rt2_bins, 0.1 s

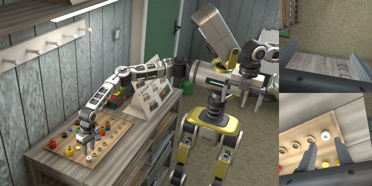R 517 -467 902, 0 0 -100, 99 -14 0, 38. L 381 136 1311, 0 0 -100, 0 100 0, 110. Base. Camera 1351 193 1857, -77 -38 -51, -47 88 6

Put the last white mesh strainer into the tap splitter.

0 128 127 119 128 128 128 168 128 128 128 128 128 128 0 128 128 128
